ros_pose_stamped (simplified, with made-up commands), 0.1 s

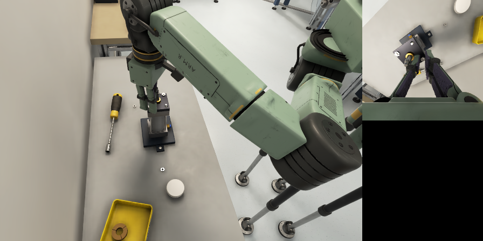R 664 131 165, 0 0 -100, 26 96 0, 12. Base. Camera 575 513 584, 1 -63 -78, -99 -11 8
pose: {position: {x: 0.6645, y: 0.1313, z: 0.1651}, orientation: {x: 0.132, y: 0.991, z: -0.001, w: 0.002}}
gripper: {position: 0.0117}
base: {forward: 0.0000, left: 0.0000, turn_left: 0.000}

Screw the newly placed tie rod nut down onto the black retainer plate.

pose: {position: {x: 0.6647, y: 0.1327, z: 0.1651}, orientation: {x: -0.094, y: 0.996, z: -0.001, w: 0.002}}
gripper: {position: 0.0151}
base: {forward: -0.0001, left: 0.0001, turn_left: 0.000}
